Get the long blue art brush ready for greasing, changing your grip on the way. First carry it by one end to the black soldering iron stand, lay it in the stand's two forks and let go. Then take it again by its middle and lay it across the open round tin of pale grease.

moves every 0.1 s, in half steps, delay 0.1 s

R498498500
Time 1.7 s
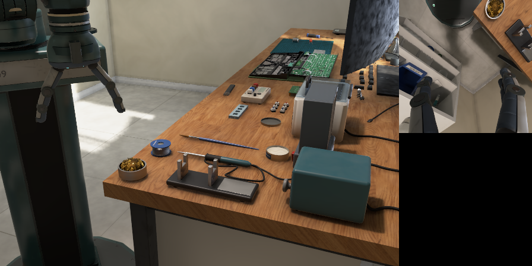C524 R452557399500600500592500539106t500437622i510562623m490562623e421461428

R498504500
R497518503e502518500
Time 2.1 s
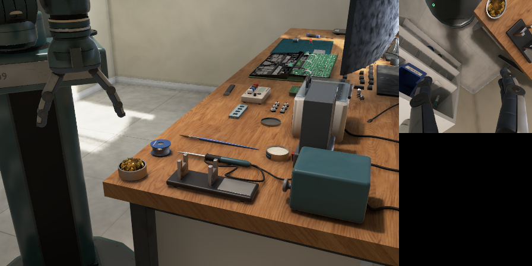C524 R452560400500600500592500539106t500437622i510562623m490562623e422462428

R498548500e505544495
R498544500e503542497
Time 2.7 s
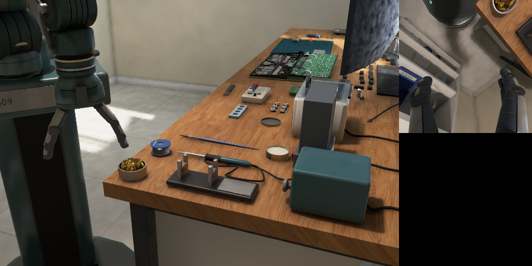C524 R452574399500600500592500539106t500437622i510562623m490562623e422476427

R498500502
hold
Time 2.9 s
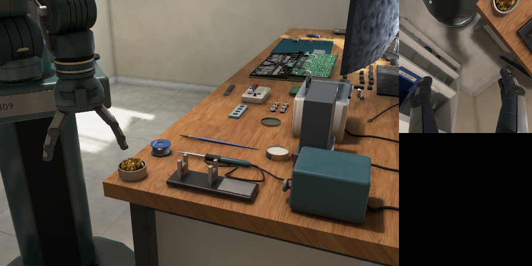C524 R452574399500600500592500539106t500437622i510562623m490562623e421478428

hold
hold
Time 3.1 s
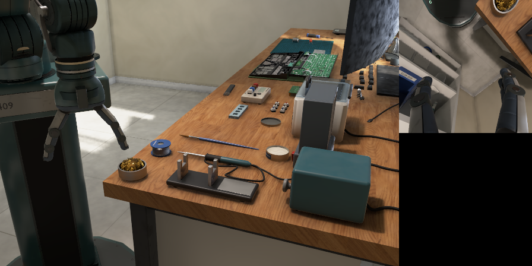C524 R452574400500600500592500539106t500437622i510562623m490562623e421478428

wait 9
R503500514500496500500t500507500i500493500m500493500
R510502528500490498500t500512500i500488500m500488500
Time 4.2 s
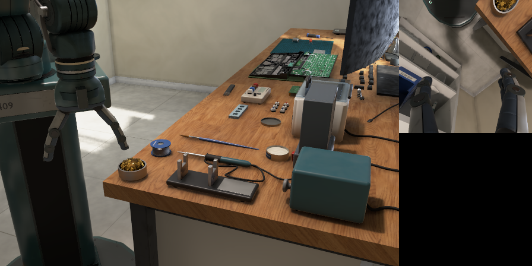C524 R452574400500600500592500539106t500437622i510562623m490562623e421478428

R519502551500488498500t500511500i500489500m500489500
R528504572500486500500t500509499i500490499m500490499
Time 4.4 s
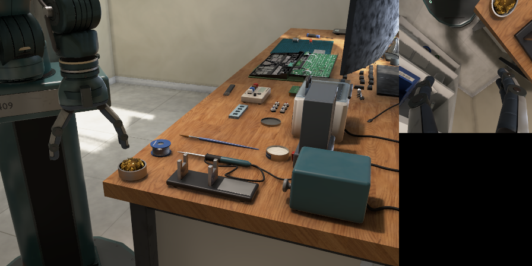C524 R454575402500600500591500542099t500443623i510556624m490556624e422478429

R535506585500482500500t500507499i500490498m500490498
R538506590500480500500t500506500i500489495m500489495
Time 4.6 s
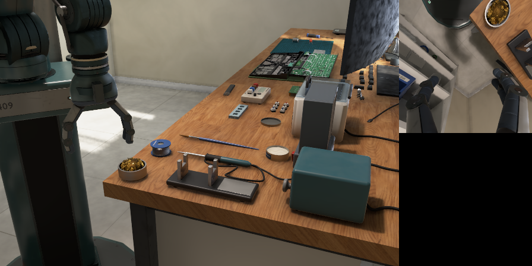C524 R458575412500600500587500549084t500450622i510548623m490548623e424477435

R539506594500480500500t500506499i500488490m500488490e520502524
R537506594502478500500t500506496i500487487m500487487e520504518
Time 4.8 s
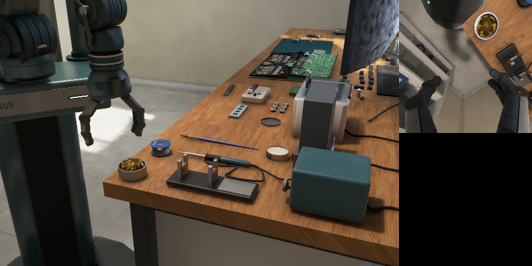C524 R462576420500600499584500554075t500453622i510542622m490542622e426477437

R537506592502478500500t500507494i500489490m500489490e527506519
R539506594502476500500t500508491i500490494m500490494e535508521
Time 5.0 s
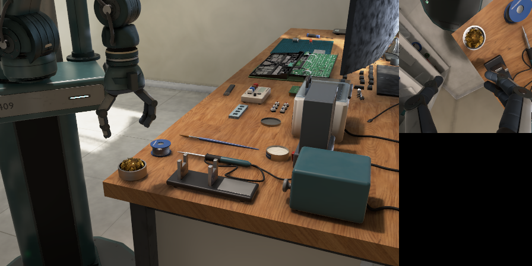C524 R466577430500600499580501561063t500456621i510534615m490534615e428477439

R539506594502476500500t500513489i500490498m500490498e539510528
R539506594502476500500i500489500m500489500
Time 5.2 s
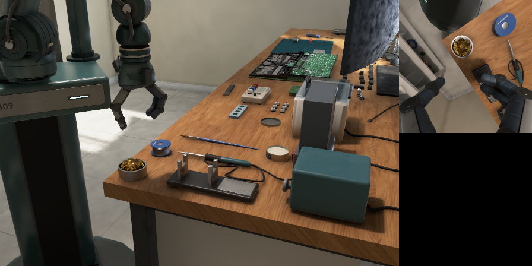C524 R472578443500600499572501569049t500463615i510527609m490527609e434479443

R539506594502476500500t500508495i500495500m500495500
R539506594502476498500t500505498i500495500m500495500
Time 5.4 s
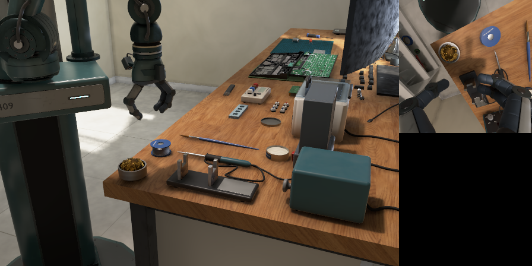C524 R476578454499600500565501576035t500471609i510521609m490521609e439480448

R539508594502478498500t500505500
R538508592500478500500t500509500
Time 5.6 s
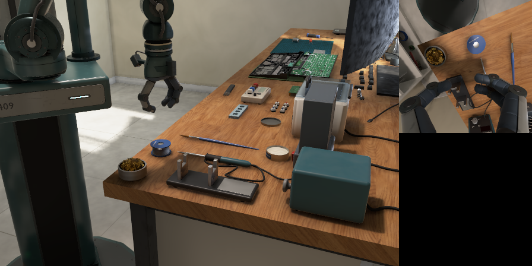C524 R480579462500600500560500580032t500473608i510519609m490519609e442480451

R538512592500480500500t500507499i500499499m500499499
R536520590502480500500t500503500i500499500m500499500
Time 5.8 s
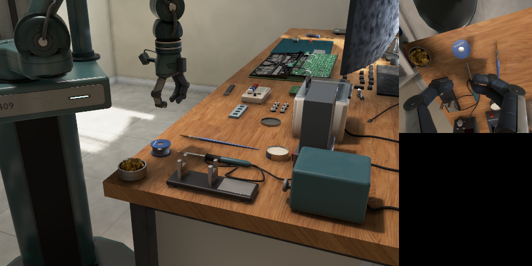C524 R484580472500600499553501585027t500476608i510518609m490518609e447482457

R532534581502482498500t500501499i500498499m500498499
R529548569502486498500t500504498i500495498m500495498
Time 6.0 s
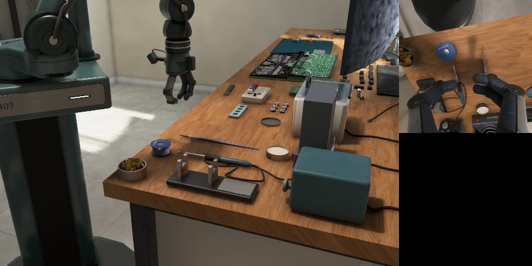C524 R490583484500600500545500589023t500480608i510517609m490517609e455486468

R518556545500490500500t500501500i500499500m500499500
R509554521500492500500t500501501i500502501m500502501
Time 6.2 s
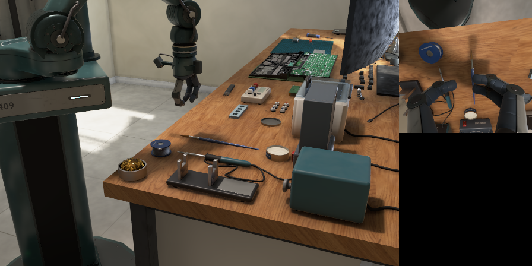C524 R492588490500600500541500591021t500481607i510516608m490516608e458489471

R501542506502494498500
R498526500i500502501m500502501
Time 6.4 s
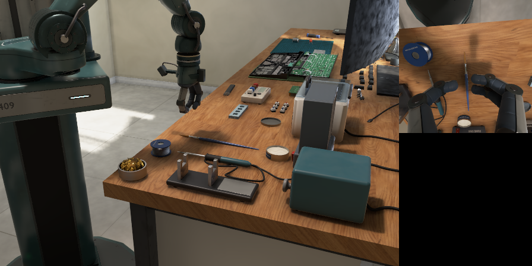C524 R494595493500600499538501593020t500482608i510516609m490516609e463494475

R498512498
hold
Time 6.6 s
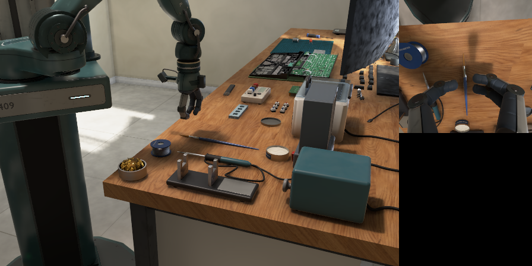C524 R494597493500600500537500593021t500482608i510517609m490517609e463494475

hold
hold
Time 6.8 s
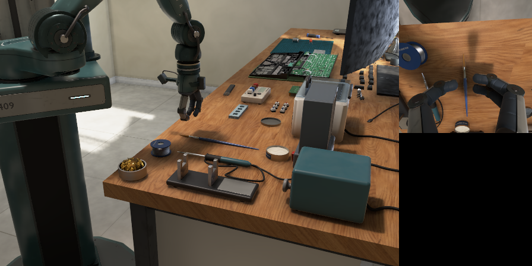C524 R494598493500600500537500593021t500482608i510517609m490517609e464495476

hold
hold
R496498499
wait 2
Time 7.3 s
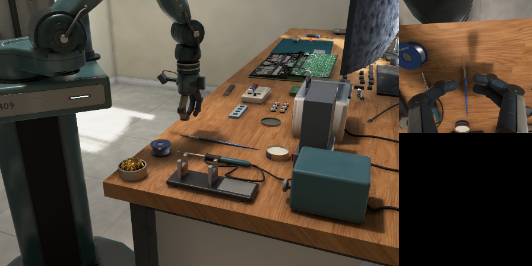C524 R493598493500600500537500593021t500482608i510517609m490517609e463494475

hold
R502508498
R505518497
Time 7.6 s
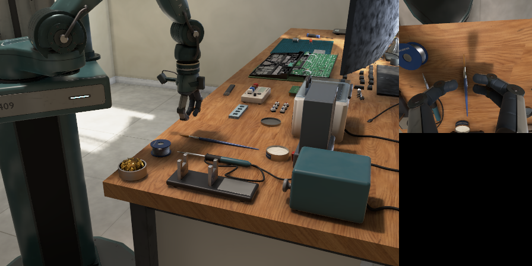C524 R493598493500600500537500593021t500482608i510517609m490517609e463494475

R507532496
R507544496500502500500
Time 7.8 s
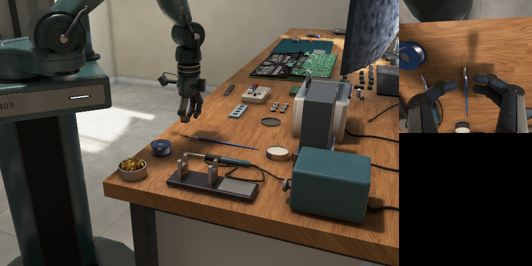C524 R494600493500600500537500593021t500482608i510517609m490517609e465496476

R507542496
R503534497
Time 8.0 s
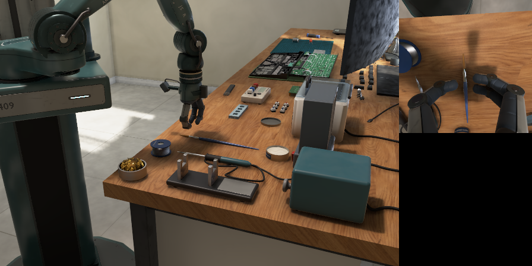C524 R495606492500600500538500592021t500482608i510517609m490517609e469501477

R500524498
R498514498
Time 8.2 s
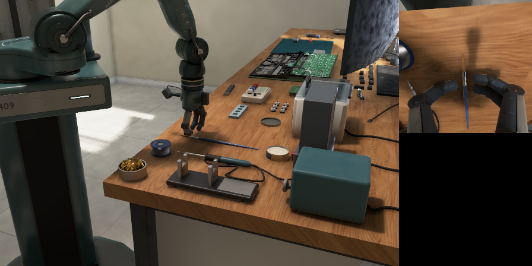C524 R496609492500600500538500592021t500482608i510517609m490517609e470502478

R498506500
hold
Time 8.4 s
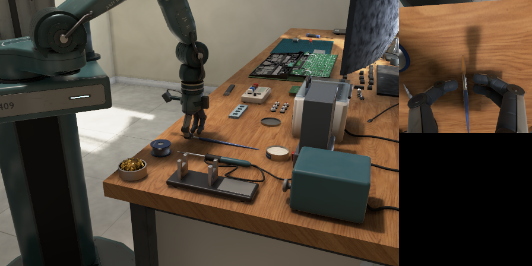C524 R496611492500600500538500592021t500482608i510517609m490517609e471504478

hold
hold
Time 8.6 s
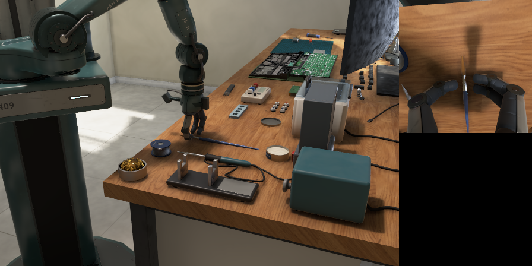C524 R496611492500600500538500592021t500482608i510517609m490517609e471504478

R498502498t500502499i500499499m500499499
R498506498t500505498i500497499m500497499
R500508500t500502499i500499499m500499499
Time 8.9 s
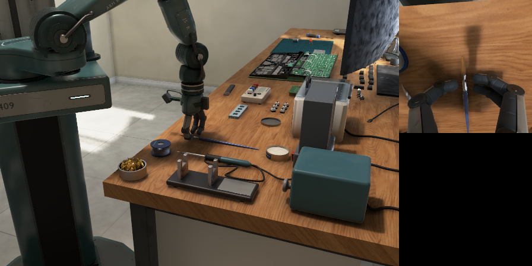C524 R496612492500600500538500592020t500482608i510517609m490517609e471504478

R500510500t500504499i500497499m500497499
R498512500t500505498i500495498m500495498
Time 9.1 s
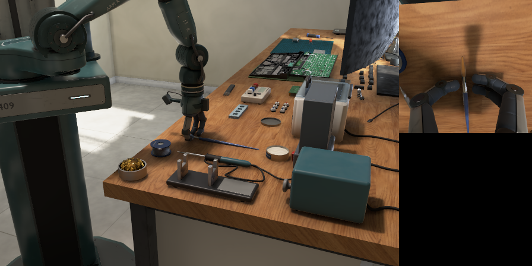C524 R496612492500600500538500592016t500485607i510516608m490516608e471505478

R498510498t500506497
R498498498t500498501i500501501m500501501
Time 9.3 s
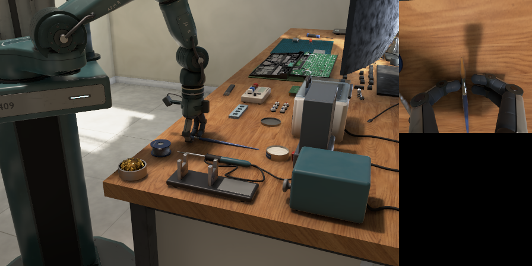C524 R496614492500600500538500592013t500486606i510514607m490514607e472506479

Rt500499502i500500502m500500502
Rt500500501i500499501m500499501
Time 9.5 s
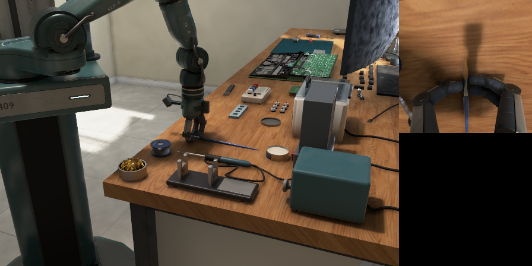C524 R496614492500600500538500592008t500489605i510512607m490512607e472506479

hold
hold
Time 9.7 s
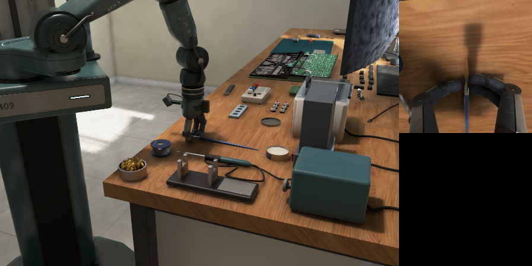C524 R496613492500600500538500592011t500487607i510513608m490513608e472506479

hold
Rt500502502i500498502m500498502
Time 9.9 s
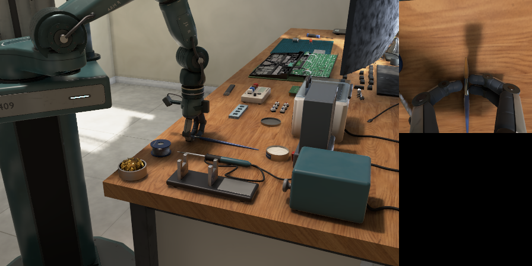C524 R496613492500600500538500592008t500489606i510511608m490511608e472506479

Rt500503502i500497502m500497502
Ri500496501m500496501
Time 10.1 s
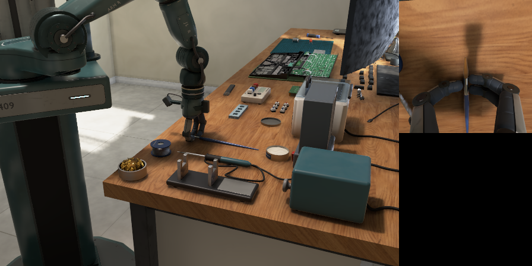C524 R496613492500600500538500592007t500489607i510511608m490511608e472506479

Rt500504500i500495500m500495500
Rt500499500i500499500m500499500
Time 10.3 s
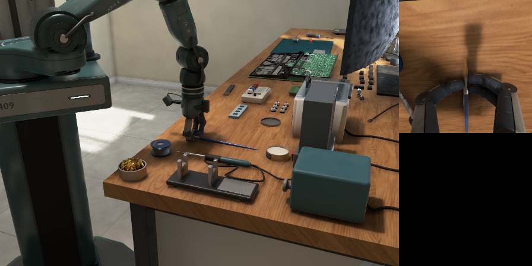C524 R496613492500600500538500592004t500490608i510509609m490509609e472506479

Rt500502498i500498499m500498499
Rt500505496i500496497m500496497
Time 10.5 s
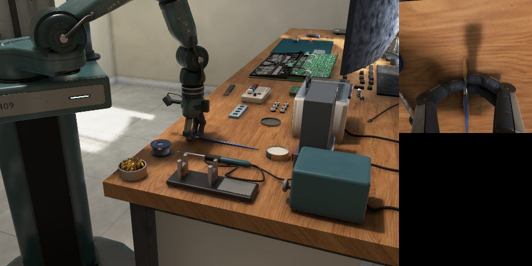C524 R496613492500600500538500592003t500491608i510508609m490508609e472506479

Rt500508495i500495497m500495497
Rt500507496
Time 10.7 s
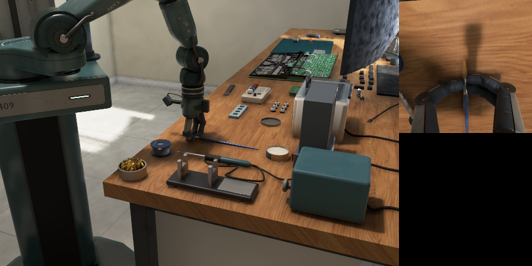C524 R496613492500600500538500592003t500491608i510508609m490508609e472506479

Ri500495498m500495498
hold
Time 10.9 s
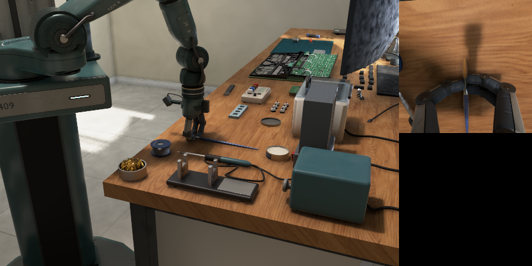C524 R496613492500600500538500592001t500492607i510508608m490508608e472506479

hold
R498490498m500494497
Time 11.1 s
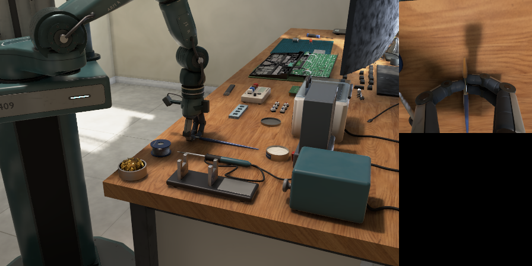C524 R496613492500600500538500592001t500492607i510508608m490508608e472506479

R498478498
R498462500
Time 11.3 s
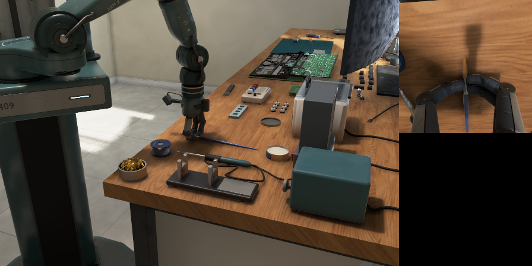C524 R496611492500600500538500592001t500492607i510508609m490508609e471504478

R498444498
R494426491
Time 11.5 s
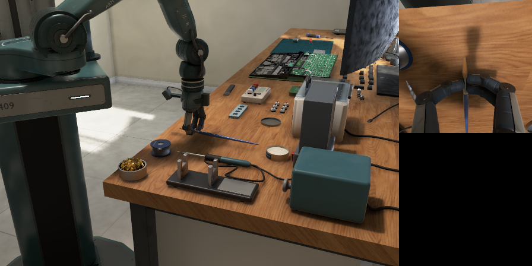C524 R496605492500600500538500592001t500492607i510508609m490508609e468500477

R491418477
R483430450
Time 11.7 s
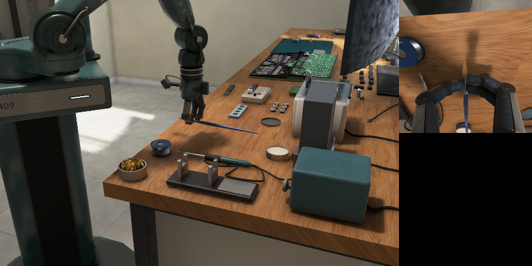C524 R496598491500600500538500592001t500492607i510508609m490508609e466497475

R475450424500498502500
R469472406
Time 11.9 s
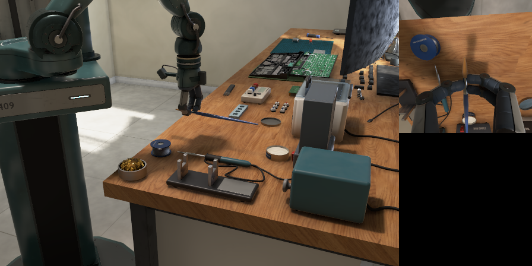C524 R493591484500600500538500593001t500492607i510508609m490508609e461491470

R468490401
R468498401
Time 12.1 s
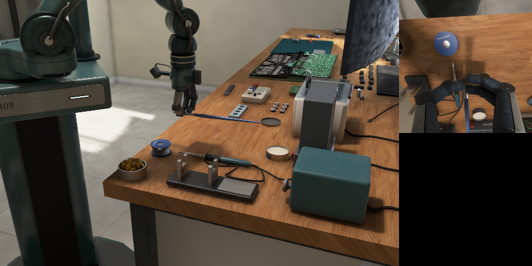C524 R490589473500600501537499593001t500492607i510507609m490507608e457488462

R468500401
R468502402
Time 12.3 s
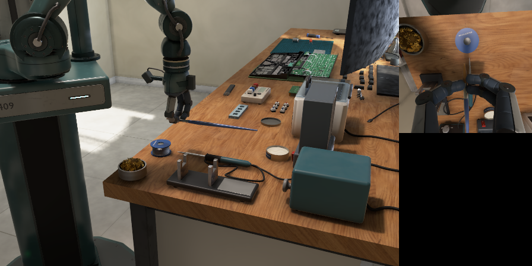C524 R486589459500600501537499593001t500492607i510507609m490507608e452486452

R467504407
R473508422
